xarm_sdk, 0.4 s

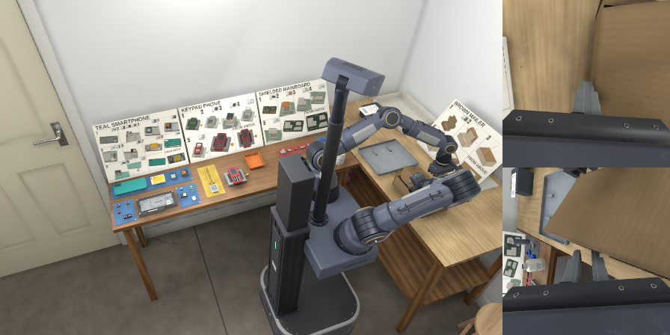R 468 24 123, 22 70 -68, 29 -72 -64, 15. L 629 26 68, 0 -17 -99, -100 1 -1, 0. Base. Camera -626 -873 1423, 23 68 -70, 94 -33 -1
right.set_servo_cartesian([468.4, 24.4, 122.7, -137.0, -21.1, 3.4])
right.set_gripper_position(118)
left.set_servo_cartesian([629.1, 26.5, 68.4, -179.7, -9.7, -90.6])
left.set_gripper_position(0)
base.move(0.0, 0.0, 0.0)

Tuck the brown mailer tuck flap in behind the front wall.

right.set_servo_cartesian([465.4, 24.3, 103.0, -137.1, -21.3, 3.2])
right.set_gripper_position(121)
left.set_servo_cartesian([628.7, 26.2, 67.9, -179.8, -9.7, -90.6])
base.move(0.2, 0.0, 0.0)
